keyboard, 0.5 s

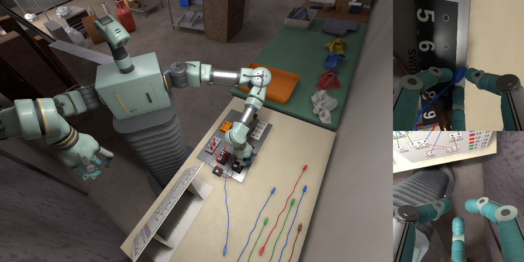R -354 480 238, 0 100 0, -96 0 -26, 23, tips 0 -20 147, 17 10 146, -17 9 146. L 187 887 446, 34 94 0, 94 -34 0, 21, tips 0 18 147, 15 -9 146, -16 -9 146. Base. Camera 947, -8 80 59, 99 10 0

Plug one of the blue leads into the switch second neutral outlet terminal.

L> f1 s1 middle 0 0 1
